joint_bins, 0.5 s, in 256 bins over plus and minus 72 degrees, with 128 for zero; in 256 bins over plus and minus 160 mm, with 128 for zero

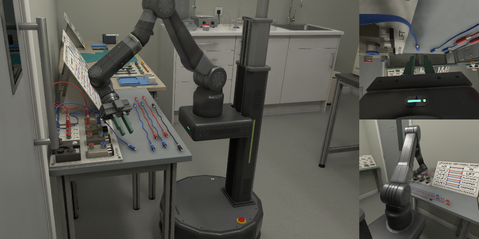R joints -19 48 77 56 72 59, 493 300 57, -32 72 -62, -92 -40 0, 23. Torso joints 364. Base. Camera 650 1490 590, -27 -89 -38, -96 28 4

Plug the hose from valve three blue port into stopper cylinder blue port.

122 135 128 132 121 124 54 128 128 128 128
